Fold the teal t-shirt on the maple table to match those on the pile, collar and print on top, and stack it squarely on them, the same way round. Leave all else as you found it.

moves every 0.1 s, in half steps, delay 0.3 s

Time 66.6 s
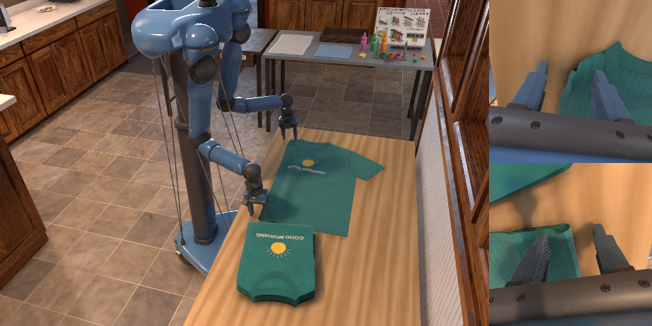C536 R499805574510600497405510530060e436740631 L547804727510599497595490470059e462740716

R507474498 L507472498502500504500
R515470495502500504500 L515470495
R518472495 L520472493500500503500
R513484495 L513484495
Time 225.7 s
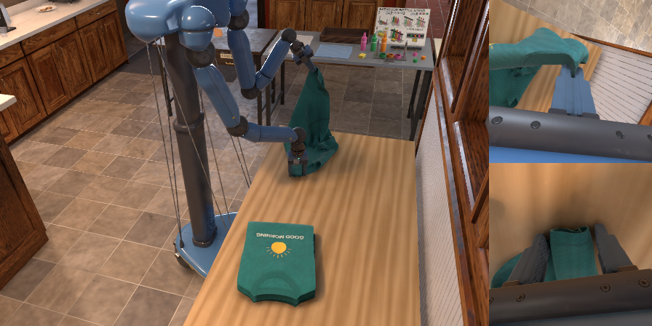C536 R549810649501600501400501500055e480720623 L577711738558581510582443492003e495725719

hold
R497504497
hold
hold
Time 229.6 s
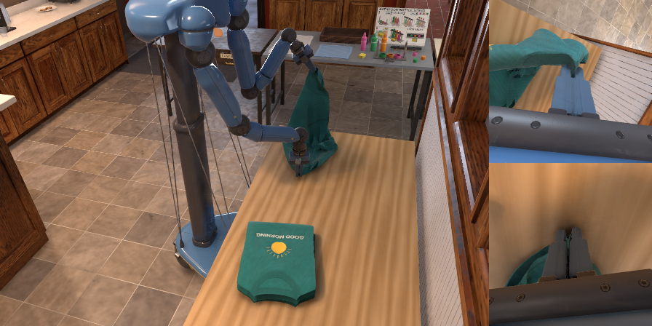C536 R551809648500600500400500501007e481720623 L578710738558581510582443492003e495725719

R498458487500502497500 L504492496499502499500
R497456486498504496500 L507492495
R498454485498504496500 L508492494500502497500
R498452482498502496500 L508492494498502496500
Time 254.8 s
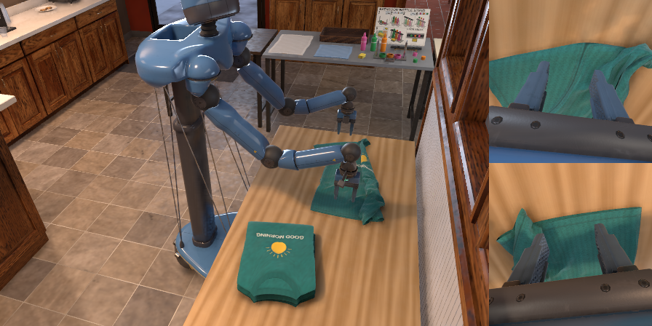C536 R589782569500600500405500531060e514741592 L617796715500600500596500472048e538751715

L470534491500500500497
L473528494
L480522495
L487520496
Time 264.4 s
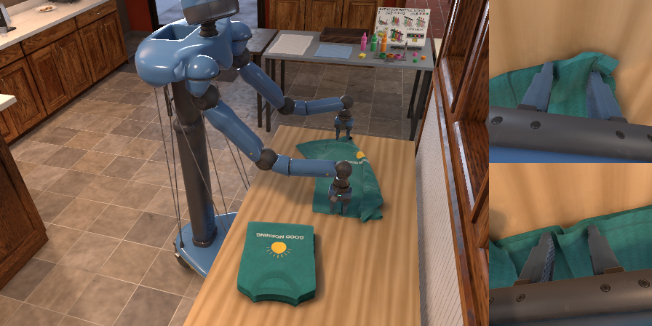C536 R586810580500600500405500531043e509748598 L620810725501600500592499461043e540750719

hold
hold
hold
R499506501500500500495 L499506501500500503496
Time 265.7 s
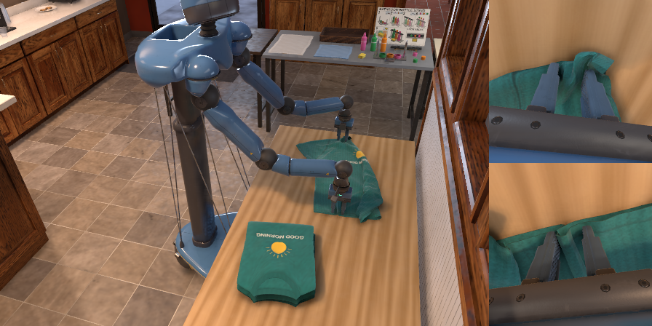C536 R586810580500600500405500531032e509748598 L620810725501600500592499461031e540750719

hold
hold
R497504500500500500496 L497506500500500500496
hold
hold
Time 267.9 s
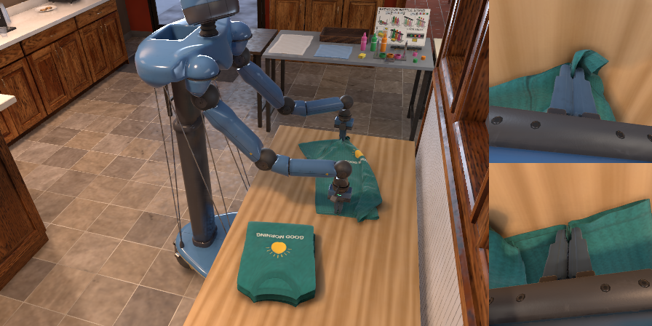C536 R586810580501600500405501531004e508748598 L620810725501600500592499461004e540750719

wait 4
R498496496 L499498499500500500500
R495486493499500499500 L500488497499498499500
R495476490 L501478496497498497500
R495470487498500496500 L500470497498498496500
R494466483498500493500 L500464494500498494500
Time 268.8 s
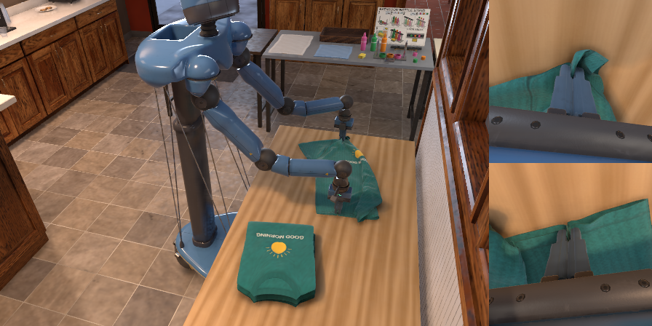C536 R586809579501600500405501531004e507749598 L620809725501600500592499461004e539750719

R489466479498500493500 L501462490498496493500
R488462475498500493500 L505462486497496492500
R486462474498500493500 L506462481495498493500
R483460474497500492500 L506460478497498492500
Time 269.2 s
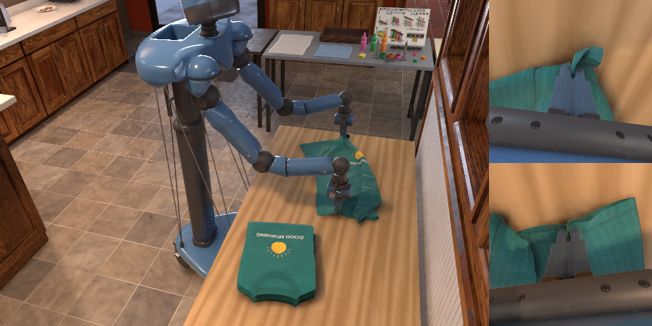C536 R585801575506600498405506531004e505751597 L620801723506600498593494463004e538752719

R482460472497500492500 L507460477497496492500
R483460474497500492500 L506460478497496492500
R485460475497500492500 L506458481497498492500
R485462478497500492500 L505462483497498492500
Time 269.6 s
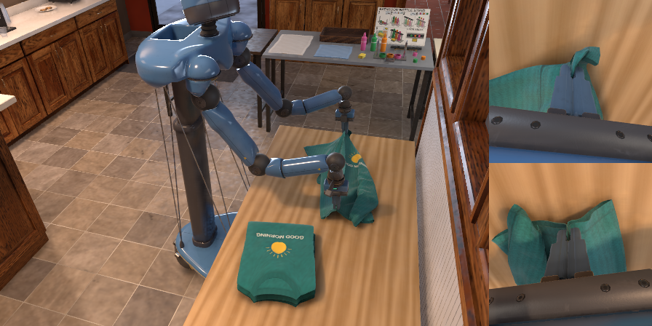C536 R581793569512599497406512531004e500754596 L622793719512599496593488466004e537752718

R485464481497500492500 L506464484497496492500
R488466481495500493500 L505468486497496492500
R488470484497500494500 L505470486497498492500
R490476488497500494500 L504476487497498494500
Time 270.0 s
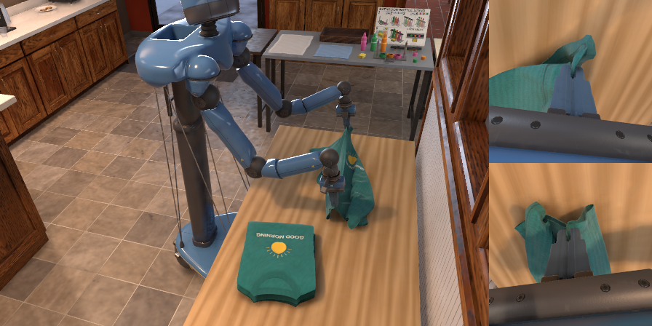C536 R578784565519598494407519530004e497755594 L623784714518598494593481468004e537752716

R493482490498500496500 L502480491498498496500
R495490493
hold
hold
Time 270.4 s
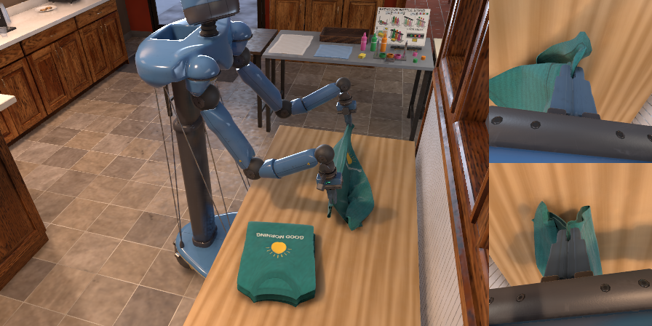C536 R576778562522597493407523530004e496756594 L624778712523597493592476470004e537752716

hold
hold
R499494499 L500494500
R499484499e499488501 L500484500e500486500
R500472500e496474502 L500472500e500472500
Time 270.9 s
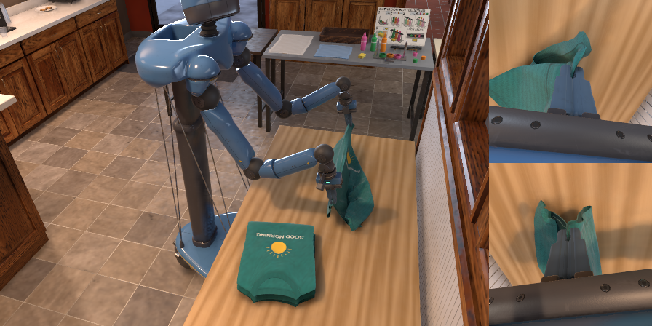C536 R576778561522597493407523530004e496756593 L624778712523597493592476470004e537752716

R500462500e496464502 L499462501e499462501
R497456500e499460501 L499454501e501458501
R497446500e501458499 L499446501e504456501
R500450500e501460499 L499450501e503458500
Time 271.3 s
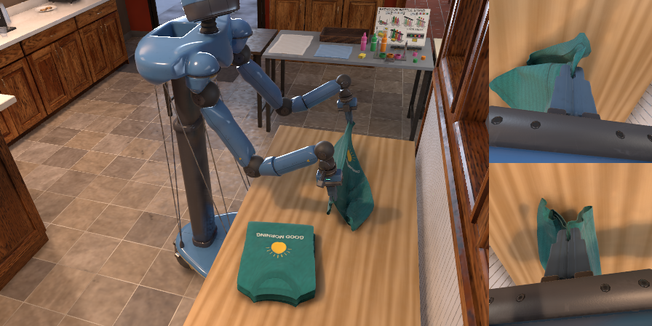C536 R576772561522597493408523530004e496750593 L624773711523597493592476470004e537747715

R501458499e500462500 L500458500e500460500
R500462500e497462500 L501460501e500460500
R500460500e497462500 L501458501e500460500
R499460499e497462500 L499462501e499462501
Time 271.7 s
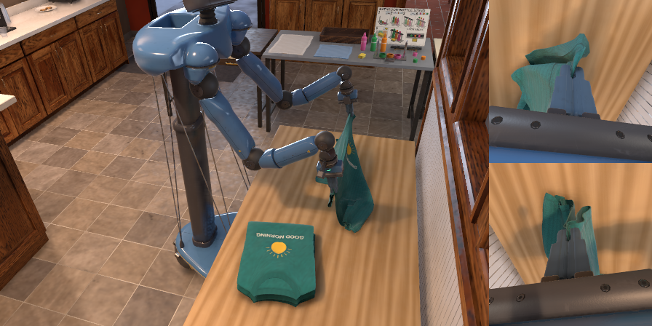C536 R575762561522597493408523530004e497741593 L624762712523597493592476470004e538737716

R499460499e497462500 L499462501e499462501
R499460499e497462500 L500458500e500460500
R500460500e499462501 L500458500e500460500
R500460500e499462501 L500460500e499462501
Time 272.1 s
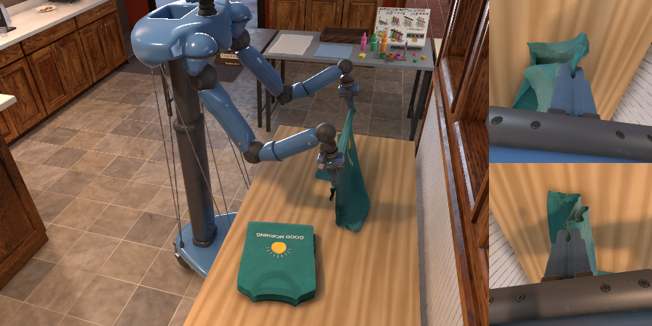C536 R575753561522597493408523530004e497732593 L624753712523597493592476470004e538729716

R500460500e497462500 L499462501e499462501
R499460499e497462500 L499462501e499462501
R499460499e497462500 L499460501e499460501
R500460500e497462500 L500458500e500460500
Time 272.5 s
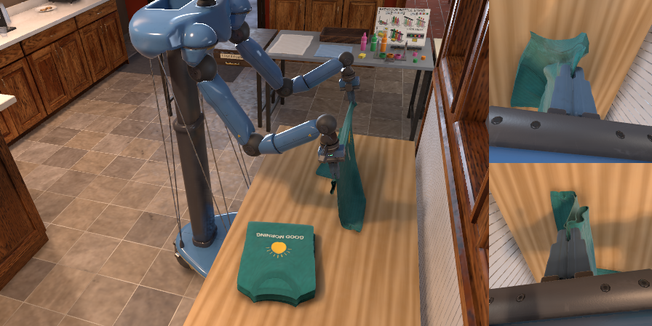C536 R576744561522597493408523530004e497723593 L624744711523597493592476470004e538720716

R500462500e496462502 L500462500e499462501
R499470499e494464503 L500472500e496464502
R499484499e493478502 L499484501e496476502
hold
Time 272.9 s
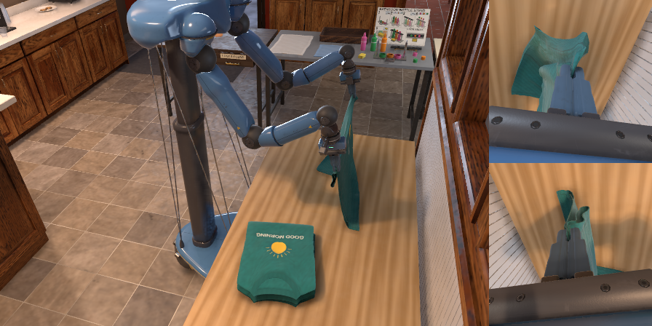C536 R576735561522597493408523530004e497714593 L624735711523597493592476470004e538711715

hold
hold
R500496500
hold
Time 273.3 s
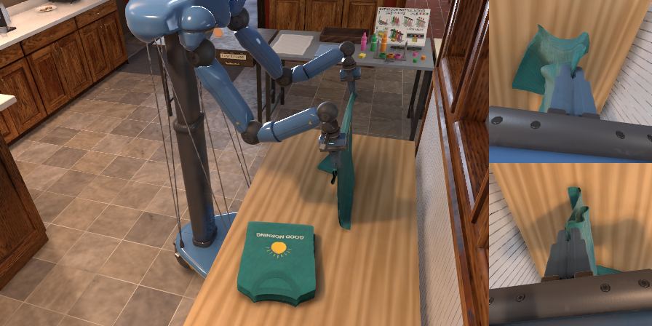C536 R575734561522597493408523530004e496711593 L624734712523597493592476470004e537708716

hold
R497486497497500494500 L500486500498500496500
R498476496495500490500 L500474497497500492500
R498468493497500489500 L498468496497500489500
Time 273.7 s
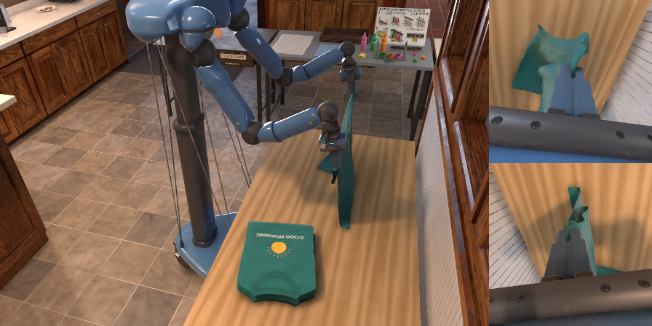C536 R576733561522597493407523530004e496711593 L624734712523597493592476470004e537708716

R500462492497500486500 L500462494497500486500
R500456492495502485500 L501456493495500485500
R500452492494502483500 L501452493494500483500
R500448489492500482500 L501448493495500482500
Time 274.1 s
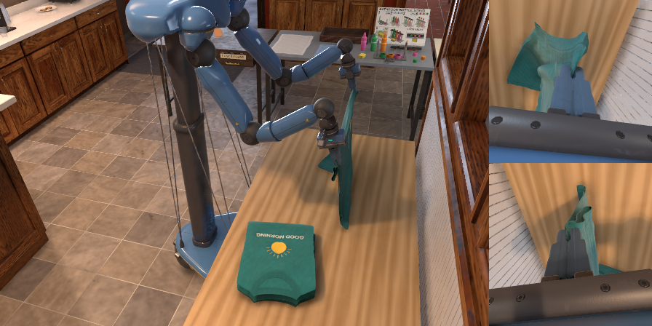C536 R576727560531595490410532529004e495712593 L624727711530595490590468471004e536709716

R501444487493500480500 L501444493493500480500
R501440487495500479500 L502440491492500479500
R502438489492500479500 L505438491493500478500
R502438489492500479500 L505436491493500478500
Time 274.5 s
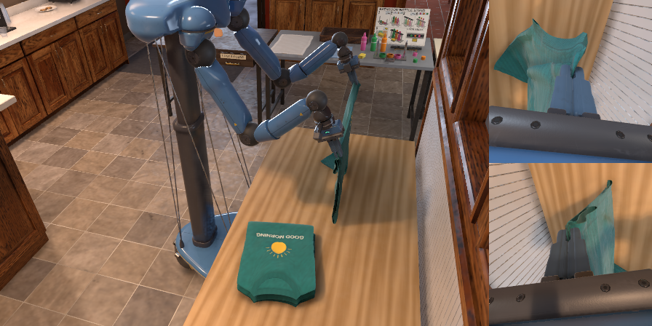C536 R576716558543589486415545528004e493713593 L625716709543589486585455472004e534710716

R502438489493500478500 L504434493493500478500
R502436489493500478500 L505436491493500478500
R502436489492500479500 L505438491492500479500
R504440490492500479500 L505438491493500480500
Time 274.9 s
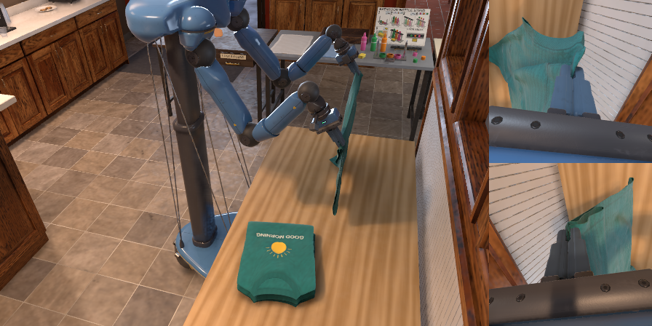C536 R576702556557580482424560525004e493712591 L626702707557580481576440475004e534710716

R504444490493502480500 L504440493493500480500
R504446490495502482500 L505444494495500482500
R505450491494500483500 L505450494495500482500
R505456491494500486500 L505454494495500485500
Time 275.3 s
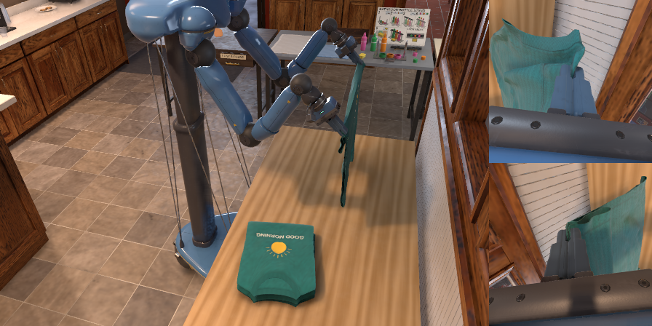C536 R577689553568569478434572522004e494711589 L627689705568570477566428478004e536709717

R504460493495500487500 L504460496497500486500
R503466494497500489500 L506466497497498489500
R501474496497500492500 L504474498497498492500
R501486496497500494500 L501484499498500493500
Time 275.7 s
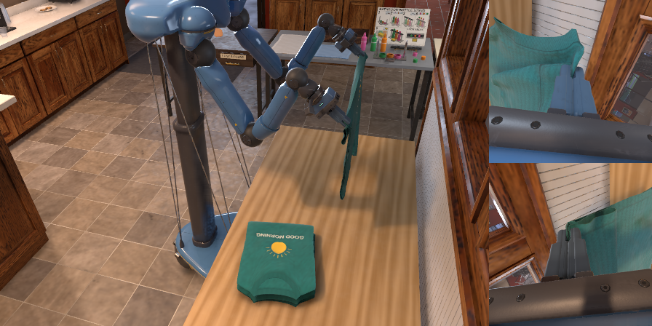C536 R578679552576561475442579519004e496710587 L628679703575561475558421481004e537708717

hold
hold
hold
hold
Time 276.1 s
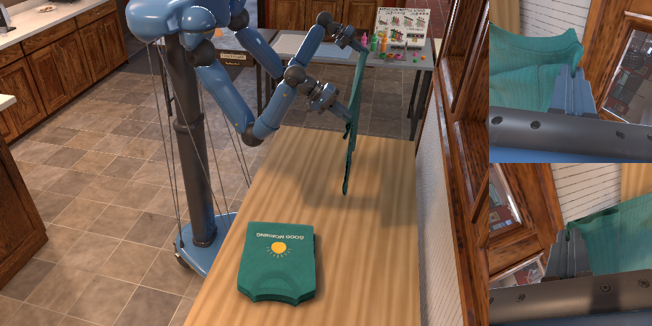C536 R579675551578557475446582517004e496709587 L628675703578557474554418482004e537708717

R499500499500502500500
hold
hold
hold
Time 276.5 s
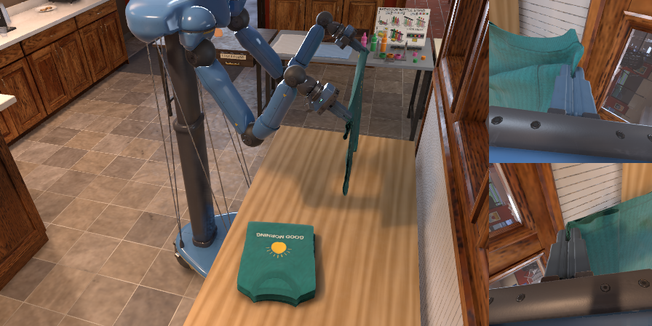C536 R579675551578557474446582518004e496709587 L628675703578557474554418482004e537708717

hold
hold
hold
hold
hold
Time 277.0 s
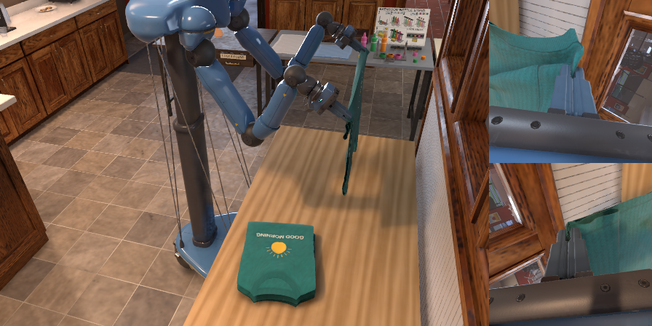C536 R579675551578557474446582518004e496709587 L628675703578557474554418482004e537708717

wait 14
R511500497 L513498498
R524498492499500499500 L524496495
R532498489500500497500 L534496490500500497500
R539498487500500497500 L541496488
R546498485 L546496485500498497500
R550496484498500496500 L552496485498498496500
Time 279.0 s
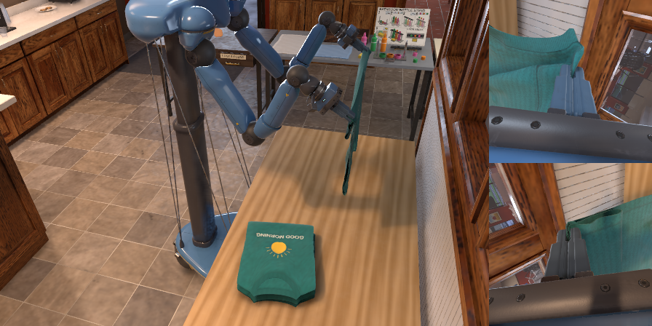C536 R583675550579556475447583518004e498708586 L632675701578557474554418482004e540706716

R553498481 L556498483
R557498479498502496500 L557496482498500496500
R561498480 L560498482
R563500479497500497500 L563498482500500494500
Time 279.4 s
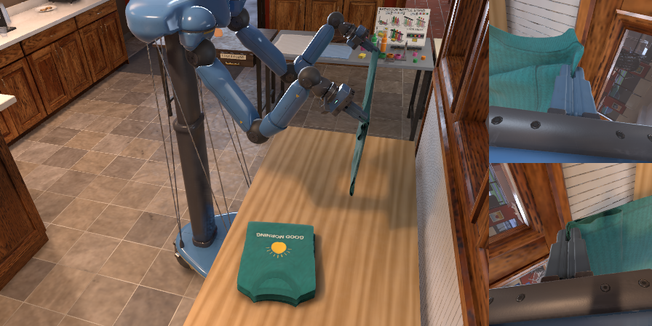C536 R594674546580555475448584517004e503704585 L644674698579555474553417483004e544702714

R563502479498500496500 L564500480
R563502479 L564502480498498496500
R560504479498500496500 L561502480
R559506480 L559504483500500497500
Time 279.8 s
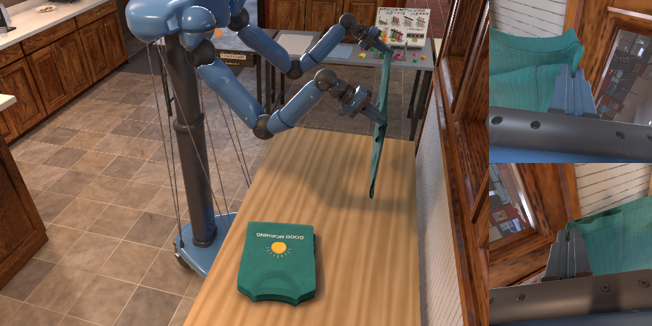C536 R608674542581553474450585517004e509698583 L657674693580553473550415483004e550696712

R554508482 L555506485501500496500
R550508484497502497500 L552508485
R545510484 L546508485498498496500
R538508486 L539506487
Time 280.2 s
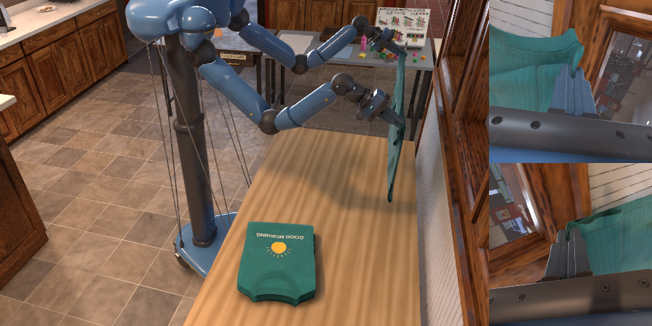C536 R621675537582551474451586516004e515692581 L671675689581552473549414484004e556689710

R532506489500500497500 L532506492
R525506490 L525504493
R513504495 L514502497
hold
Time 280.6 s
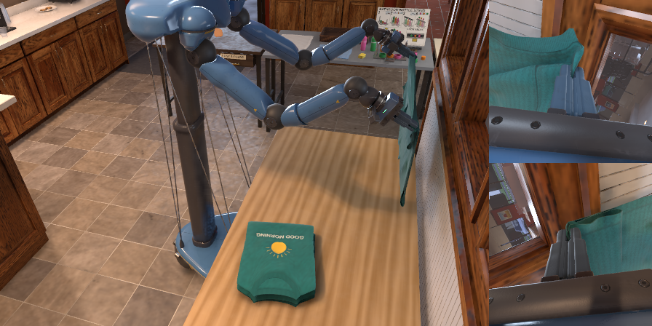C536 R630677534582550473453587516004e518686580 L680677686582550473548414485004e560683708

hold
hold
R496512502 L497510503
R494524500500500503500 L494522503501500501500
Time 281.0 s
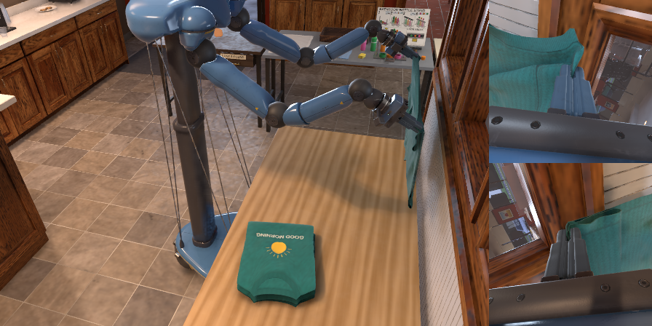C536 R632678534583549473453587515004e519685580 L682678685582550473548413485004e561681708

R493532502 L493528505
R490534502502502504500 L492530506500500503500
R486534503502502504500 L489536506502500504500
R485534505502500504500 L485534508502500504500
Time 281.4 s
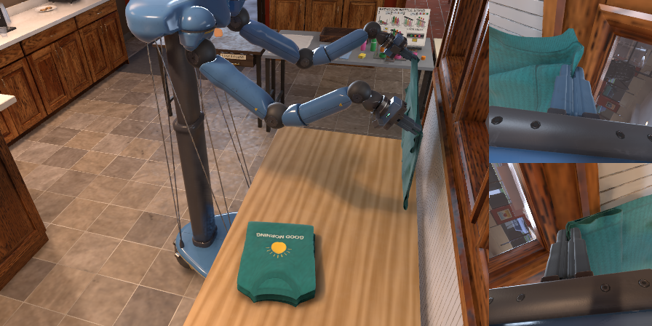C536 R631682534582551474452586516004e518687580 L681682685582551473548414484004e560683708

R479538505502500507500 L479536508503500506500
R475538507502500507500 L475536510502498507500
R471540508503500508500 L471538511503498508500
R466540510503500508500 L467540513505500510500
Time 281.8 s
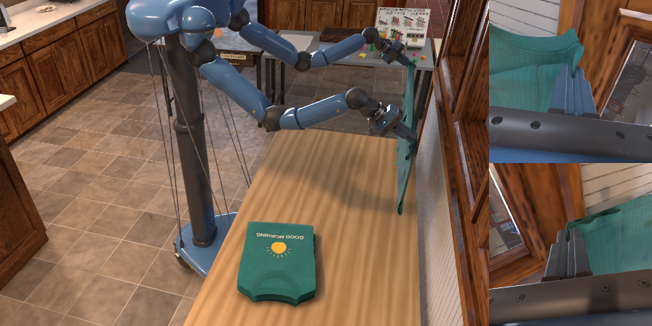C536 R628690535580554474448584517004e515691582 L678690687580555474552416483004e557687709

R459542512503502511500 L462542514505500510500
R455542513502502513500 L458542516503500511500
R451542515502500513500 L451542518505500513500
R448544515505500513500 L448544518505500513500
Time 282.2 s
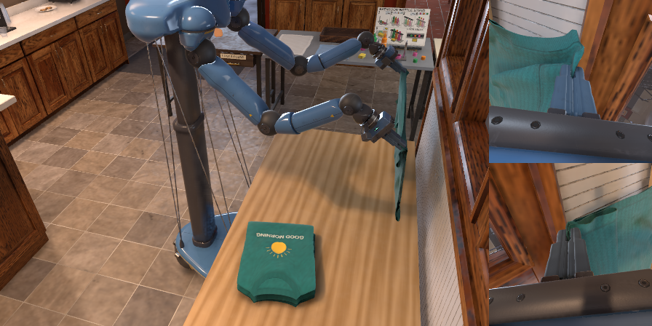C536 R621699537576560475443580519004e511697583 L671699689576561475557420481004e552693709

R445546515506500514500 L448546518503500514500
R445548515505500515500 L447546519505500515500
R447550516504500517500 L447546519505498515500
R447550516504500517500 L448548518505498515500
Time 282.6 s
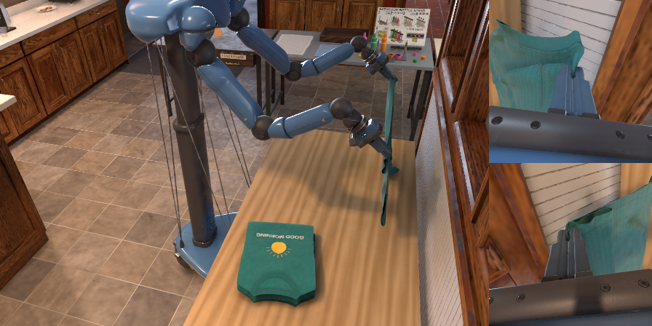C536 R610708541570568478436573521004e505703586 L660709692569568477565427479004e546700711

R448550515505502515500 L448550518505500515500
R448552515506502517500 L450552519506500517500
R447552516505500518500 L450552519506500517500
R447552516505500518500 L448552518506500517500
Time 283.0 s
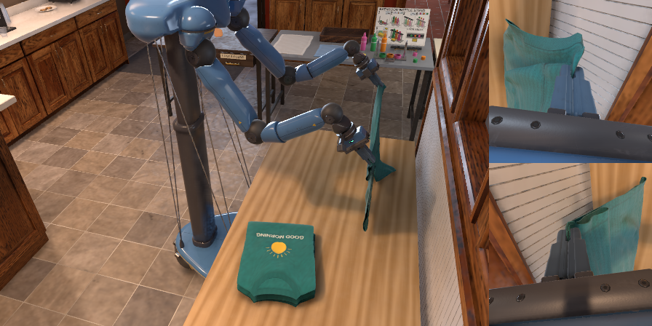C536 R599719544562576480428565524004e498709589 L648719696561576479573435476004e539706712

R450552516505500518500 L448550518506500517500
R448552515505500518500 L448550518506500517500
R448550515506500517500 L451548518506500517500
R450548516505500515500 L451548518506500517500
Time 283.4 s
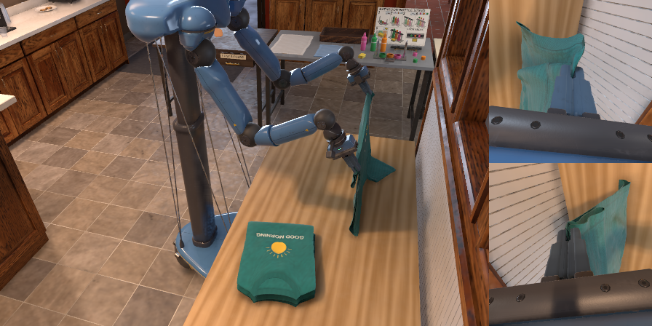C536 R588731548552584483420554526004e492713591 L637731700551584483580446474004e533711713

R450548516503500514500 L451546518505500515500
R451546515503500514500 L453546516505500513500
R452542513503502511500 L453544516505500510500
R455542513502502510500 L455542516503498508500
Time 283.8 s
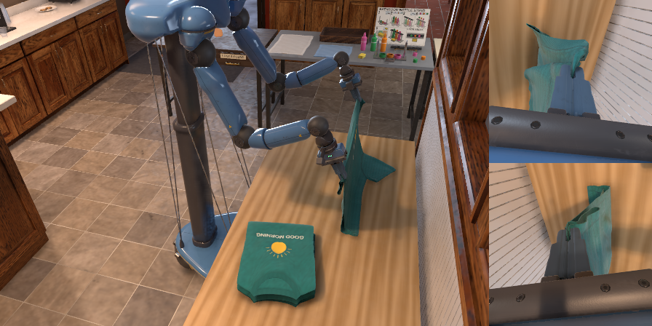C536 R577741552542590486415545528004e486717594 L627741703541590486585456472004e527715714

R455540513502500510500 L458538516503498508500
R458538513503500508500 L460536515503500508500
R462534512 L461534513
R464532510500500506500 L465532511502500504500
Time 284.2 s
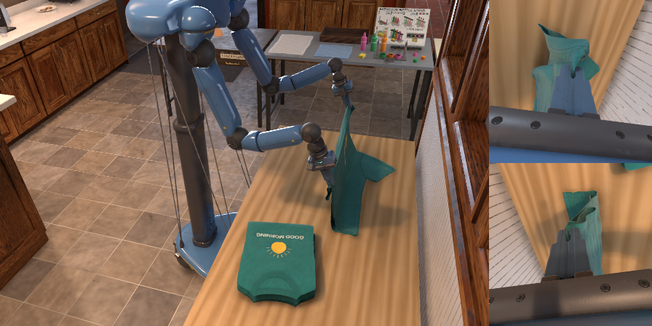C536 R567751555536593488412537529004e479720597 L617751706535593488588463471004e519718715

R465530509500500506500 L468530511502500504500
R469528510502500504500 L469528513502500504500
R472524510 L472524510502500504500
R473522508500500503500 L475522510
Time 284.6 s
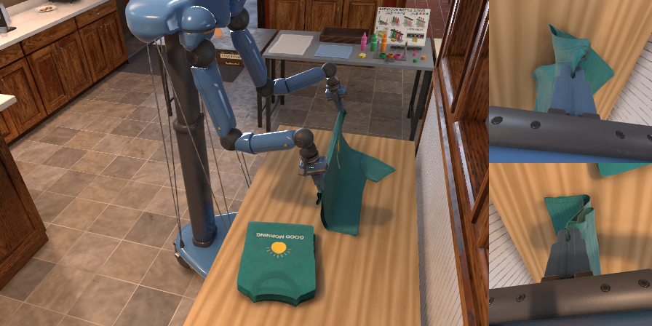C536 R560758557532594489411534529004e473722600 L609758709532594489589466471004e512721715

R478520507500500503500 L479518508501500501500
R482516505500500503500 L480514507501500501500
R487508502 L490508505
hold
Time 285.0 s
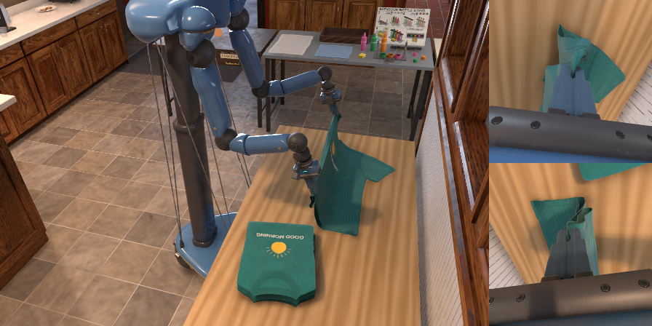C536 R554763559531595490410532530004e467724603 L603763711530595490590468470004e507723716

L500500500
hold
hold
hold
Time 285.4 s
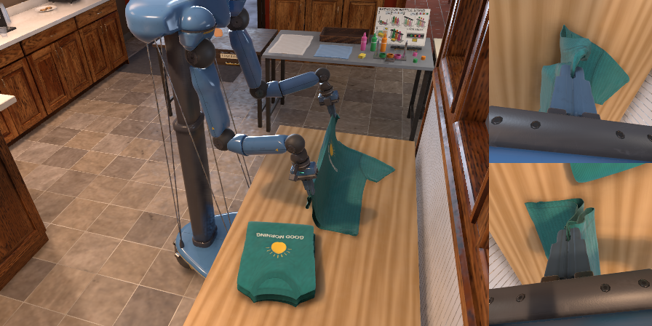C536 R552764560530595490410532530004e466724604 L602764711530595490590468470004e506723716

hold
hold
hold
hold
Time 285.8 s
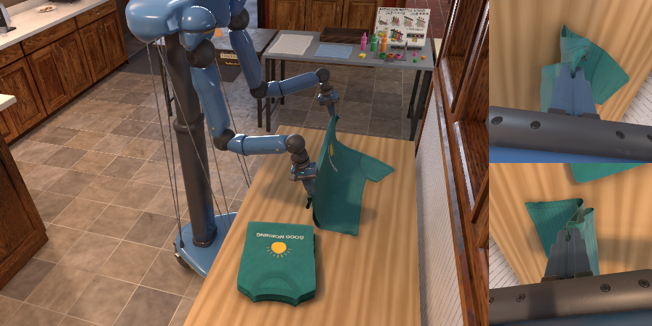C536 R552764560530595490410532530004e466724604 L602764711530595490590468470004e506723716

hold
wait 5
R492506503 L492506503
R483514506 L483514506500500503500
R478518507500500503500 L476518508
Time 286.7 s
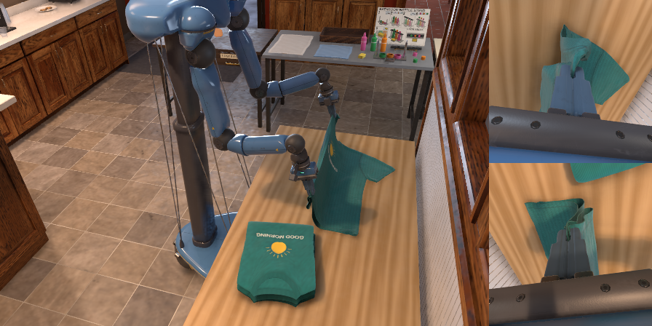C536 R552764560530595490410532530004e466724604 L602764711530595490590468470004e506723716

R473520505 L472520510501500501500
R468526508500500503500 L471526511503500503500
R466530510 L468528511
R465532511502500504500 L464532513500498503500
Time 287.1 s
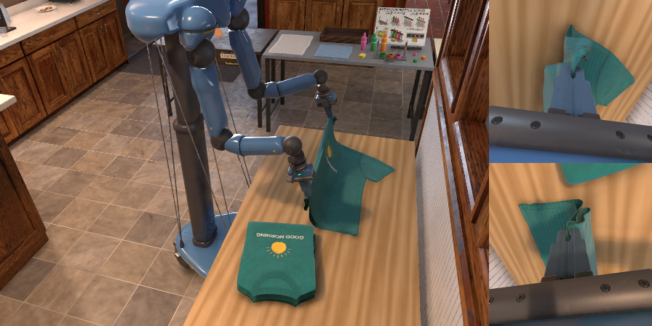C536 R548768561529595490409531529004e462725606 L597768713529595490590470470004e501724716

R462534512 L462536514502498504500
R458538513500500503500 L460538515
R455540513500500503500 L457540515502500504500
R455542513502502504500 L457540515502500504500
